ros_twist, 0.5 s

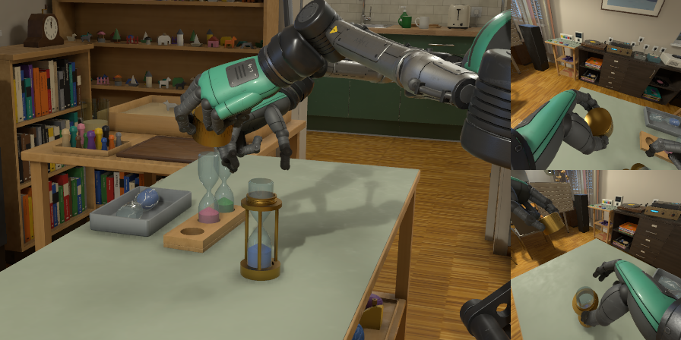R 503 -161 187, -9 58 -81, 98 18 2, 70, tips 15 4 124, 24 89 125, 6 89 125, -10 40 66, -21 39 60. L 570 10 287, 20 -65 -73, -96 -30 0, 50, tips 15 -14 124, 24 -79 125, 6 -79 125, -10 -43 56, -22 -41 51. Base. Camera 522 1044 477, -1 -97 -24, -100 1 1

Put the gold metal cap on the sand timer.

right_twist: {linear: {x: 0.020, y: -0.051, z: -0.103}, angular: {x: 1.03, y: 0.25, z: 0.14}}
right_gripper: {position: 0.070}
right_thumb: {thumb_x: 0.000, thumb_y: 0.000, thumb_z: 0.000}
right_index: {index_x: 0.000, index_y: 0.000, index_z: 0.000}
right_middle: {middle_x: 0.000, middle_y: 0.000, middle_z: 0.000}
right_ring: {ring_x: 0.000, ring_y: 0.000, ring_z: 0.000}
right_little: {little_x: 0.000, little_y: 0.000, little_z: 0.000}
left_twist: {linear: {x: 0.000, y: 0.000, z: 0.000}, angular: {x: 0.00, y: 0.00, z: 0.00}}
left_gripper: {position: 0.035}
left_thumb: {thumb_x: 0.000, thumb_y: 0.000, thumb_z: 0.000}
left_index: {index_x: 0.000, index_y: 0.000, index_z: 0.000}
left_middle: {middle_x: 0.000, middle_y: 0.000, middle_z: 0.000}
left_ring: {ring_x: 0.000, ring_y: 0.000, ring_z: 0.000}
left_little: {little_x: 0.000, little_y: 0.000, little_z: 0.000}
cmd_vel: {linear: {x: 0.000, y: 0.000}, angular: {z: 0.000}}
